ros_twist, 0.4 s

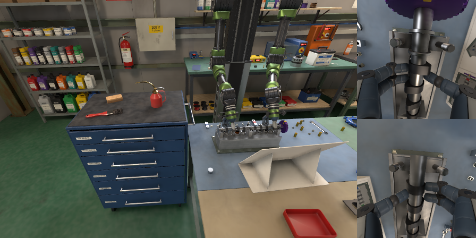R 507 -217 121, 0 0 -100, -99 -17 0, 25, tips 0 -21 130, 12 22 131, -12 21 131. L 510 49 118, 0 0 -100, 100 0 0, 25, tips 0 21 129, 12 -21 131, -12 -21 131. Base. Camera 1364 -581 802, -83 4 -56, 6 100 -2

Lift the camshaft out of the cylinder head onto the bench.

right_twist: {linear: {x: 0.001, y: 0.000, z: -0.001}, angular: {x: 0.00, y: 0.00, z: 0.00}}
right_gripper: {position: 0.004}
right_thumb: {thumb_x: 0.000, thumb_y: 0.043, thumb_z: -0.042}
right_index: {index_x: 0.000, index_y: -0.030, index_z: -0.025}
right_middle: {middle_x: 0.000, middle_y: -0.028, middle_z: -0.023}
left_twist: {linear: {x: 0.001, y: 0.000, z: -0.001}, angular: {x: 0.00, y: 0.00, z: 0.00}}
left_gripper: {position: 0.004}
left_thumb: {thumb_x: 0.000, thumb_y: -0.044, thumb_z: -0.041}
left_index: {index_x: 0.000, index_y: 0.033, index_z: -0.024}
left_middle: {middle_x: 0.000, middle_y: 0.033, middle_z: -0.024}
cmd_vel: {linear: {x: 0.000, y: 0.000}, angular: {z: 0.000}}
